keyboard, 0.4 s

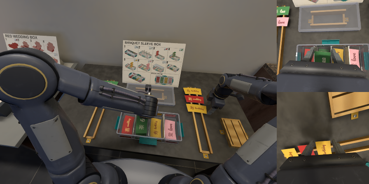R 423 610 400, 0 100 0, -27 0 -96, 63. L 30 541 344, 0 87 49, 97 11 -20, 58. Base. Camera 654, 0 76 65, 100 0 0

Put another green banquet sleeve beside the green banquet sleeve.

R> f16 L> f34 w1 x5
